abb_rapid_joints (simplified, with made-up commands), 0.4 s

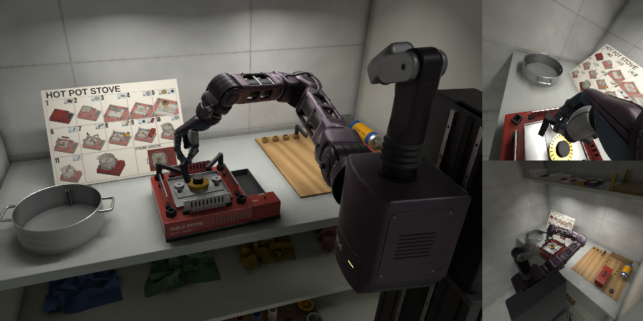R joints 4 102 14 122 85 -75 73, 417 -335 175, 5 25 -97, 85 -51 -8, 1, tips 13 34 104, 20 48 105, 5 48 105, -9 36 47, -18 35 43. Torso joints 538. Base. Camera 407 556 643, -13 -87 -47, -99 14 1
MoveAbsJ [4.4,102.4,14.3,122.3,85.5,-74.8,72.7], v10, fine, tool0;
g_MoveTo 1.5;
Set_thumb [12.7,33.6,103.8];
Set_index [20.0,47.7,105.1];
Set_middle [5.5,47.6,104.8];
Set_ring [-8.7,36.3,47.3];
Set_little [-18.3,35.3,43.0];
Set_torso [537.9];
Set_base [0.0,0.0,0.0];

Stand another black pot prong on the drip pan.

MoveAbsJ [-4.4,111.3,16.1,121.8,86.9,-67.6,77.8], v100, fine, tool0;
g_MoveTo 0.0;
Set_thumb [18.7,69.6,79.2];
Set_index [15.0,26.9,94.1];
Set_middle [3.5,27.6,92.7];
Set_ring [-8.9,35.7,46.9];
Set_little [-18.0,35.3,43.0];
